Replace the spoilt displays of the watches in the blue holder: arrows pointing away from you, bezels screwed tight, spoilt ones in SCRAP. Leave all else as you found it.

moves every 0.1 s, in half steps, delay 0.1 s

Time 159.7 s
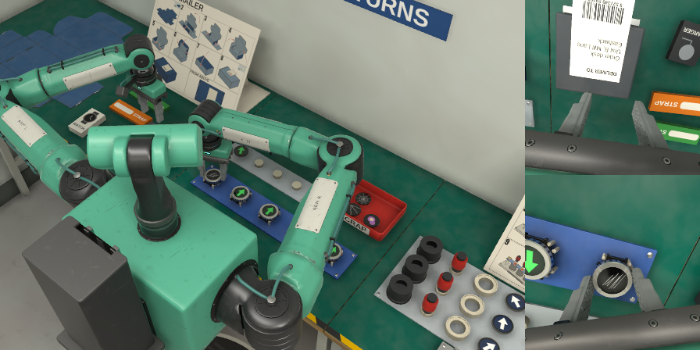C549 R457800512500600500400500505049e537736462 L415777550500600500424500565053e329737519

R500498497500392500500
R500498497501410499500
R501498499501436499500
R500498497500466500500
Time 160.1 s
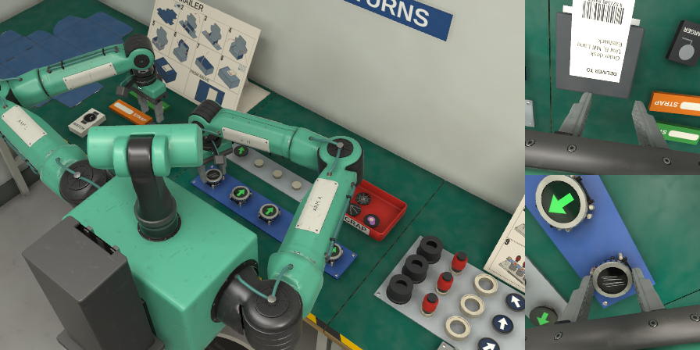C549 R457800512500600500421500439049e536737462 L415777550500600500424500565053e329737519

R500498497500488500500
R500498497500498500500
hold
hold
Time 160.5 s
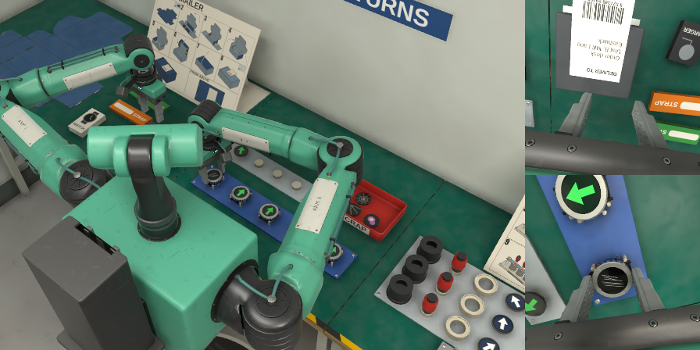C549 R457800512500600500427500431049e536737462 L415777550500600500424500565053e329737519

R500496497
R500490497 L503498494
R501484499 L512498487
R504478496 L528498474
R514472486500502500500 L554496452e532482528
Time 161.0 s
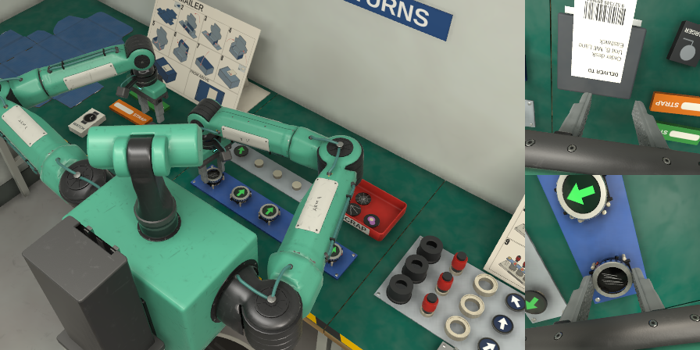C549 R457798512500600500427500431049e537736462 L416777549500600501424500565053e330737520

R529462470500504500500 L579498432e548474543
R559446443500508500500 L591498421e564470552
R583432419500510500500 L591504419e578472555
R597428407500510500500 L590508420e582470553
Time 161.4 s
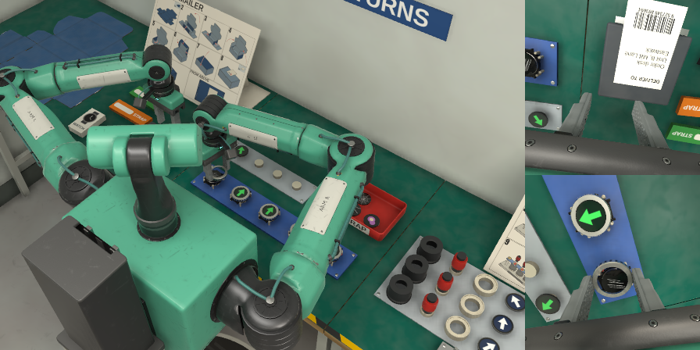C549 R466789504500600500425500434049e550729455 L433777535500600501424499565053e343731530

R597436404497510500500 L590518420
R595454406497510500500 L590538423
R595474406499512499500 L587558426
R597486404499512499500 L565562440
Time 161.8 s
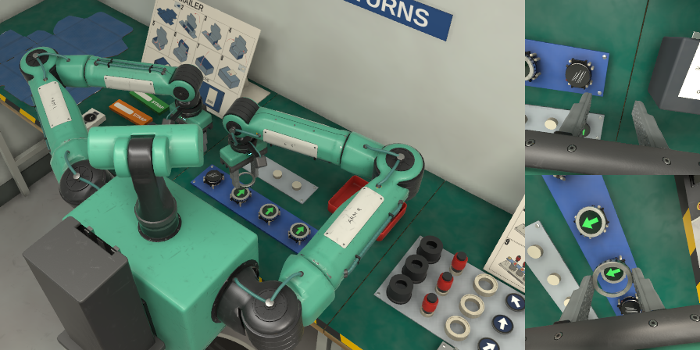C549 R486778484500600501420500440049e570725437 L451783519500600501424499565053e365727541

R597492404497510500500e584498392 L540550461
R594496404497510500500 L518534481
R594498404499510499500 L507522493
R597500404500512500500 L500510497
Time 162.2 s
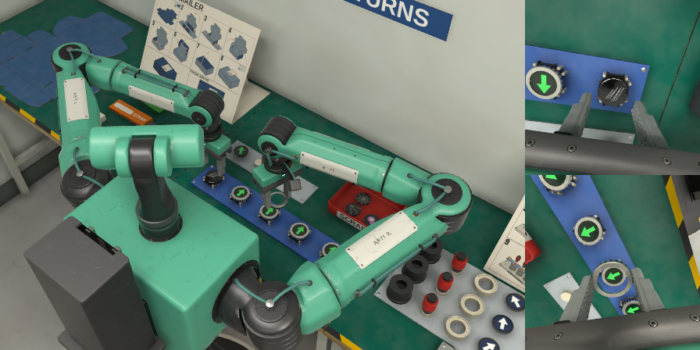C549 R506777465500600500416500446049e587725412 L459793512500600501424500565053e373730544

R594500410500512500500e556516357
R570500429499508499500e537506386
R543500455499506499500
R519500480 L499500501
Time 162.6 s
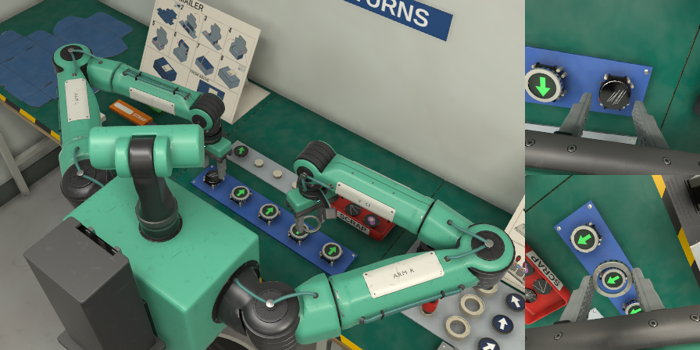C549 R522777448500600501412500452049e595727389 L459794512500600501424500565053e372730544

hold
hold
hold
hold
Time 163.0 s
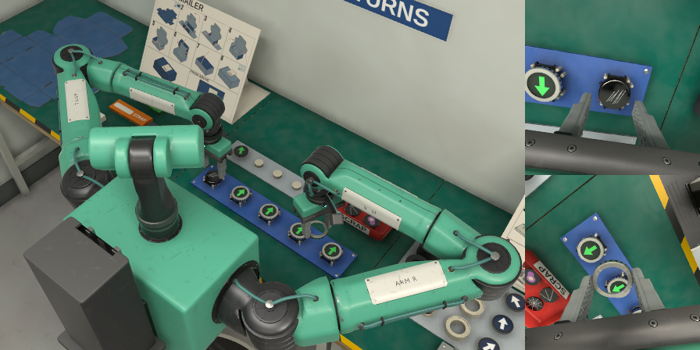C549 R524777447500600500412500453049e595727387 L459794512500600500424500565053e372730544

hold
hold
L499498499
hold
hold
L499500499
Le503494500
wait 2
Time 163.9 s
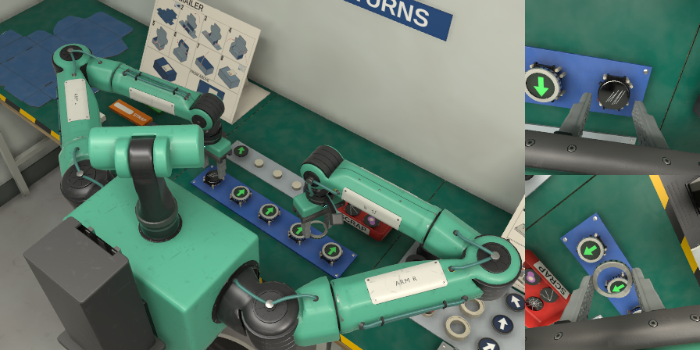C549 R524777447500600500412500453049e595727387 L459794512500600500424500565053e372730544

L497514500
L496526499
L496526499
L499516499
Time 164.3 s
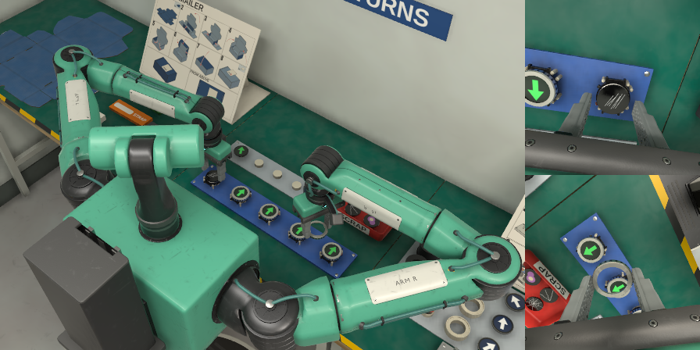C549 R524777447500600500412500453049e595727387 L459799513500600500424500565053e372732544

R500498497
L500502500
L500500500
hold
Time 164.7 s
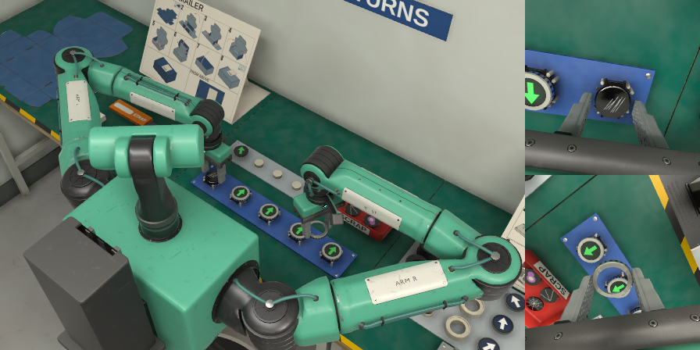C549 R524777447500600500412500453049e595727387 L459800513500600500424500565053e372732544

L500498497500500500496
hold
L499498499500500500496
L499498499500500500496
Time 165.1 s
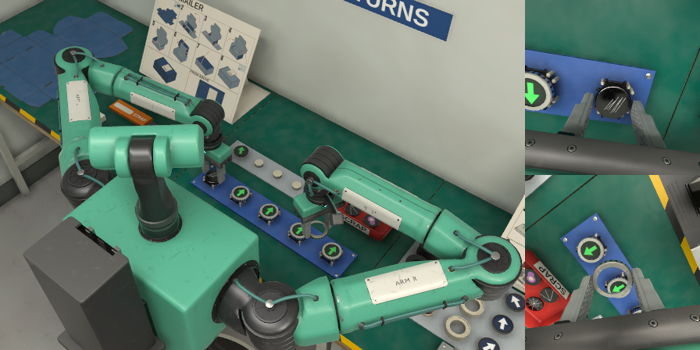C549 R524777447500600500412500453049e595727387 L459800513500600500424500565046e372732544

L499498499500500500496
L500498497500500500496
L500498497500500500496
hold
L499498499500500500496
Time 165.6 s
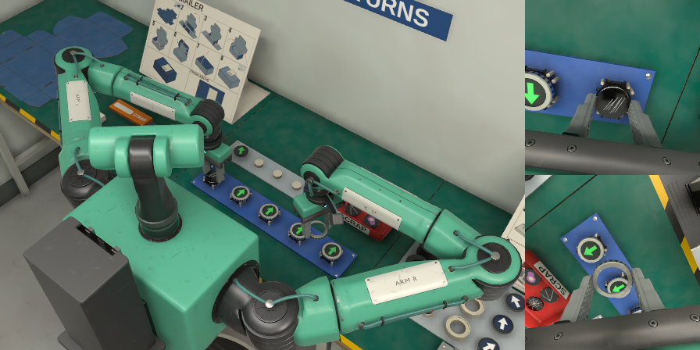C549 R524777447500600500412500453049e595727387 L459800513500600500424500565042e372732544

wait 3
L501494499
L503486497
L515478495
L535472489
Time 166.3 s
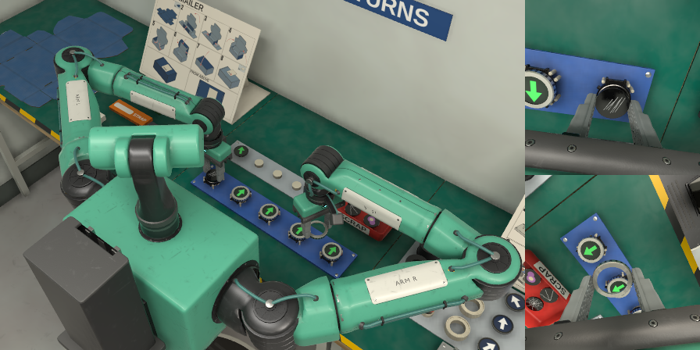C549 R524777447500600500412500453049e595727387 L460797512500600500424500565042e373731544

L573476481
L605484473e629480518
L624494469e646480512
L624498469501500499500
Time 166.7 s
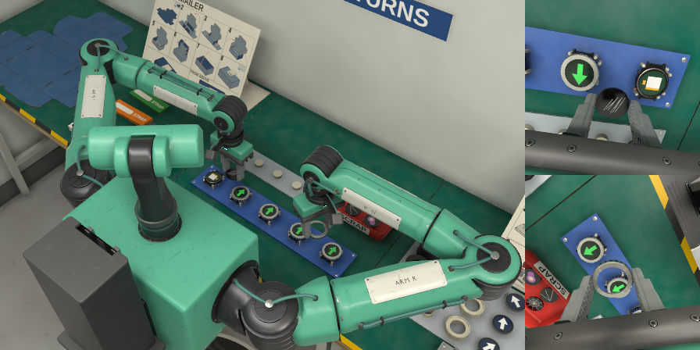C549 R524777447500600500412500453049e595727387 L480794508499600500424500565042e397727547

L624498469
L622498470
L624498469
L624498469e621502469
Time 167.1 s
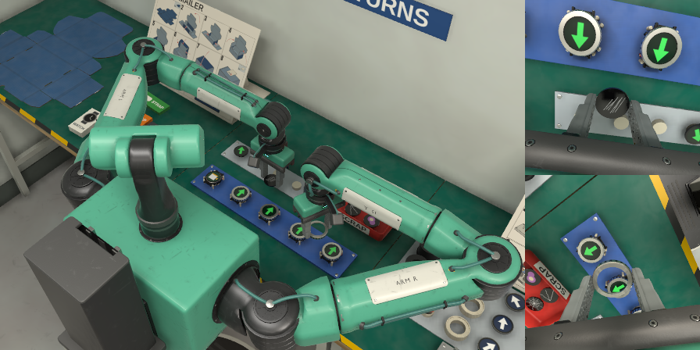C549 R524777447500600500412500453049e595727387 L506794501499600500424500565042e425728544

L622498470e618500460
L622498470e612504455
L624498471e610510448
L624498471503502497500e606512441
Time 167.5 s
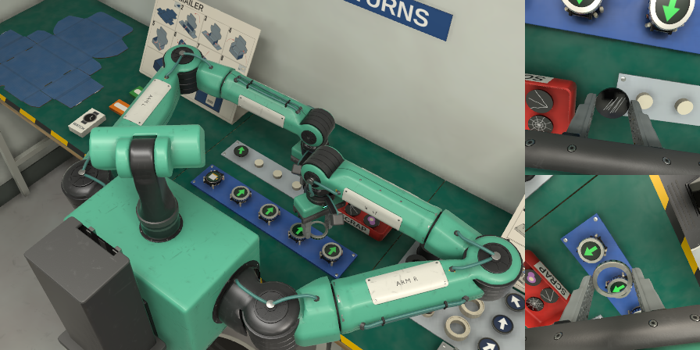C549 R524777447500600500412500453049e595727387 L532794494499600500424500565042e449728534

L624500471e603512432
L622498470
L622496473
L617498473
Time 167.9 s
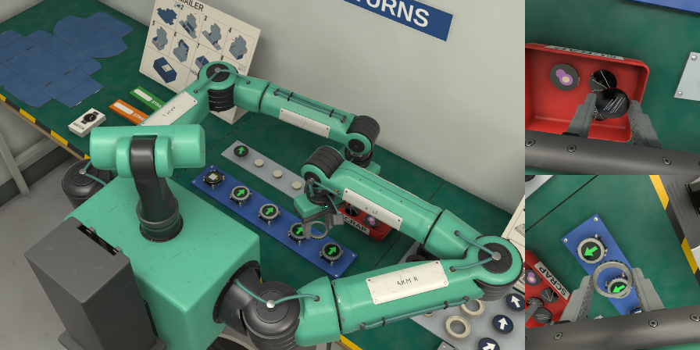C549 R524777447500600500412500453049e595727387 L558794488499600500424499566042e471731518

L589498479
L555498489
L524496498
L504498501
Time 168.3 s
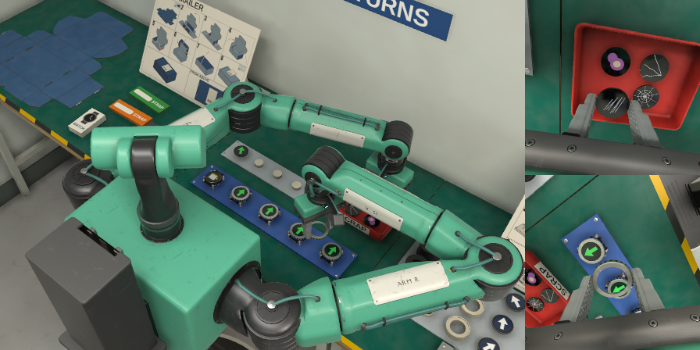C549 R524777447500600500412500453049e595727387 L572794484500600500425499566042e481733506

hold
hold
hold
hold
L496498502
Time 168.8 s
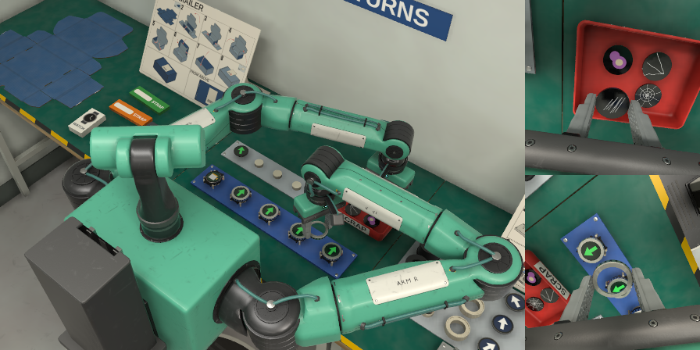C549 R524777447500600500412500453049e595727387 L572794484500600501425500566042e481733506

hold
L496498502
hold
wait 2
L497506500e504504496
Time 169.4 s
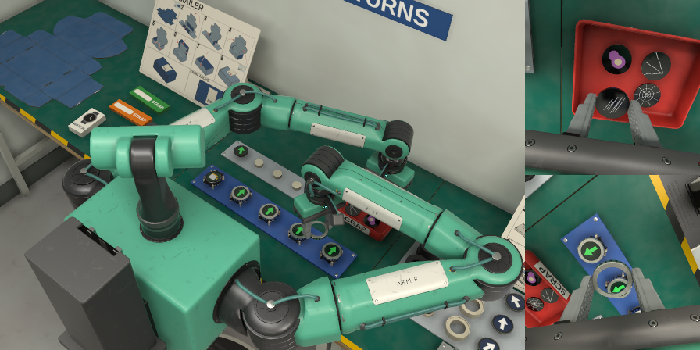C549 R524777447500600500412500453049e595727387 L572794485500600501425500566042e481733506

L497518500e504508496
L497528500e504512496
L497532500
L497530500
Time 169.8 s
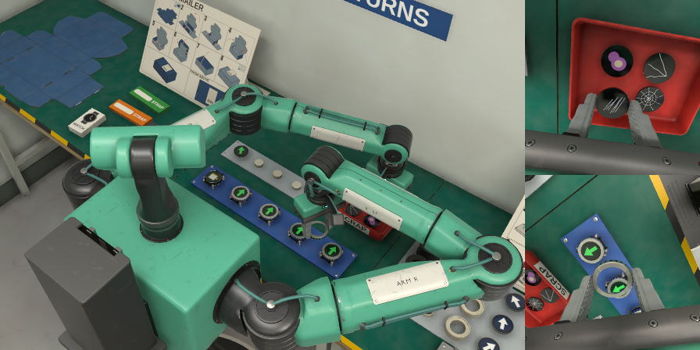C549 R524777447500600500412500453049e595727387 L572800485500600501425500566042e481735506

L496526499
L497518500
L497512500
L497508500
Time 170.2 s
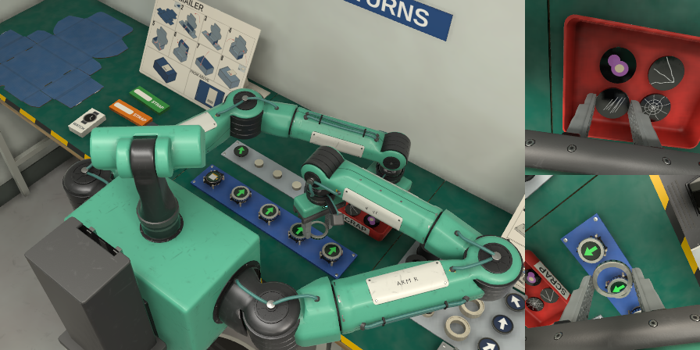C549 R524777447500600500412500453049e595727387 L572804485500600501424500566042e481738506

L497506500500500500511
hold
hold
hold
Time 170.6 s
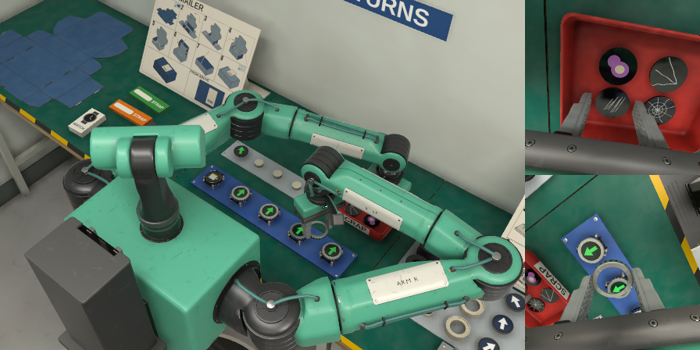C549 R524777447500600500412500453049e595727387 L572805485500600501424500566053e481739506

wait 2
L499486499
L497474497
L496462499
L493460502
L483466509500498500500
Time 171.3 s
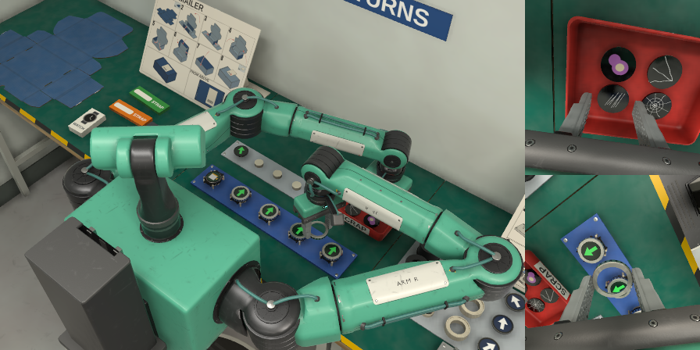C549 R524777447500600500412500453049e595727387 L571800485500600501424500566053e481736506

L466476518500496500500
L436484536500494500500e446480559
L408490550499490499500e421482583
L392494558499490499500e409488587
